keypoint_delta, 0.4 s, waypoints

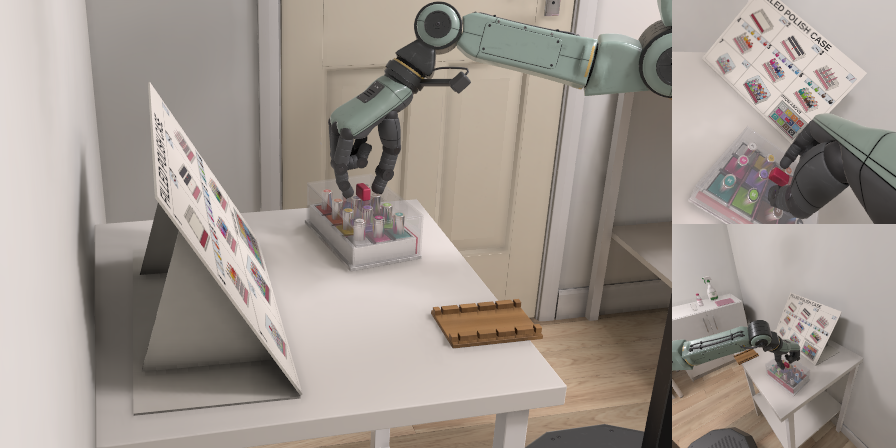R 52 536 1308, 0 100 -1, -93 -1 -38, 15, tips 19 32 149, 20 82 150, 8 51 87, -13 49 78. Base. Camera 632, 1 42 91, 100 -2 0

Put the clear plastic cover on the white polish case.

R505433515504500504496500501t500498501i499500500m500500501r500500501 B500500500
